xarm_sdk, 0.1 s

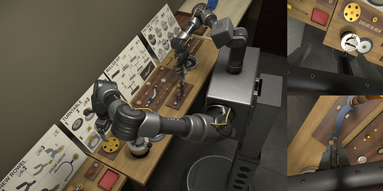R 382 -361 960, 0 0 -100, 72 70 0, 14. L 549 315 1230, 0 0 -100, 0 -100 0, 110. Base. Camera 34 868 2261, 32 -58 -75, -93 -36 -12
right.set_servo_cartesian([381.9, -360.7, 959.7, -179.9, -0.2, 134.1])
right.set_gripper_position(108)
left.set_servo_cartesian([549.3, 315.1, 1229.8, 180.0, 0.1, 0.0])
left.set_gripper_position(850)
base.move(0.0, 0.0, 0.0)

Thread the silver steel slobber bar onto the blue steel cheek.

right.set_servo_cartesian([382.0, -360.7, 954.6, -180.1, 0.3, 136.9])
right.set_gripper_position(3)
left.set_servo_cartesian([549.0, 315.3, 1229.9, 180.0, 0.1, 0.0])
